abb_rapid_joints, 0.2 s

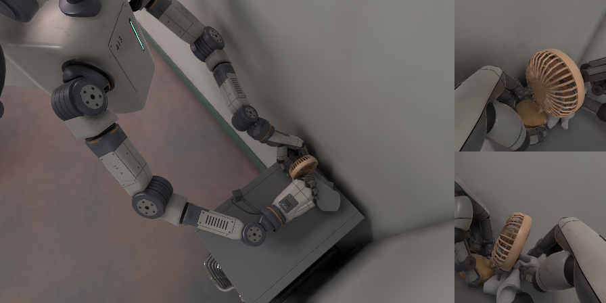R joints 29 32 -15 52 130 -54 -100, 577 -208 54, 53 55 -64, 47 44 76, 0, tips 16 37 125, 16 56 127, 6 45 63, -10 43 56, -22 42 51. L joints 42 -2 -71 64 164 43 -52, 548 -164 15, 34 -69 -64, -92 -39 -7, 21, tips 17 -22 124, 15 -72 125, 6 -45 63, -10 -43 56, -22 -41 51. Torso joints 378. Camera 440 -467 855, -12 38 -92, 99 13 -7
T_ROB_R: MoveAbsJ [28.8,31.9,-15.4,51.9,130.0,-54.1,-99.8], vmax, fine, tool0;
T_ROB_R: g_MoveTo 0.0;
T_ROB_R: Set_thumb [16.3,37.2,125.1];
T_ROB_R: Set_index [15.9,55.9,126.7];
T_ROB_R: Set_middle [6.2,44.8,62.8];
T_ROB_R: Set_ring [-10.5,42.9,55.8];
T_ROB_R: Set_little [-22.0,42.0,50.8];
T_ROB_L: MoveAbsJ [42.1,-2.0,-71.1,64.0,163.5,43.1,-52.2], vmax, fine, tool0;
T_ROB_L: g_MoveTo 21.2;
T_ROB_L: Set_thumb [16.6,-22.0,124.4];
T_ROB_L: Set_index [15.0,-71.5,125.2];
T_ROB_L: Set_middle [6.4,-44.9,62.8];
T_ROB_L: Set_ring [-10.5,-42.6,55.8];
T_ROB_L: Set_little [-21.9,-41.5,51.2];
Set_torso [378.1];

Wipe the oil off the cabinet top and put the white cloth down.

T_ROB_R: MoveAbsJ [26.9,33.5,-14.4,53.6,130.6,-55.4,-99.5], vmax, fine, tool0;
T_ROB_R: Set_thumb [20.3,79.1,101.9];
T_ROB_R: Set_index [25.1,12.8,100.5];
T_ROB_R: Set_middle [6.2,44.6,62.5];
T_ROB_R: Set_ring [-10.7,43.2,55.6];
T_ROB_R: Set_little [-21.6,42.0,50.8];
T_ROB_L: MoveAbsJ [42.2,-2.3,-71.2,63.4,163.9,43.0,-52.3], vmax, fine, tool0;
T_ROB_L: g_MoveTo 6.4;
T_ROB_L: Set_thumb [19.1,-55.8,112.5];
T_ROB_L: Set_index [19.7,-38.8,113.2];
T_ROB_L: Set_middle [6.4,-44.9,62.7];
T_ROB_L: Set_ring [-10.7,-42.8,55.4];
T_ROB_L: Set_little [-21.1,-40.6,52.0];
